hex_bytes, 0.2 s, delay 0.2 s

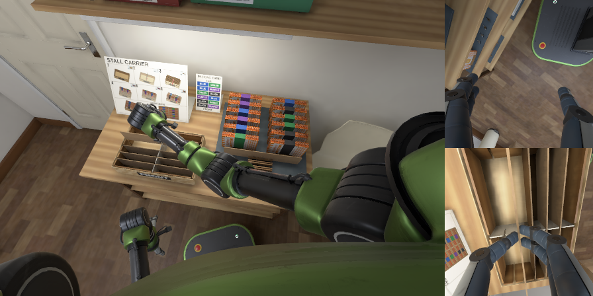R -263 762 454, -3 100 -7, -18 -7 -98, 0, tips 0 -8 145, 12 8 147, -12 8 146. L -277 918 59, -6 98 16, 35 17 -92, 126, tips 0 75 145, 12 -74 147, -12 -74 147. Base. Head -15 62. Camera 904, 0 88 47, 100 0 0

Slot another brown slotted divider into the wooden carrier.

7FF7FF807800800800FF78008008008008008008007F17FF800800800800800800000800800800800800800800800800800800800800800
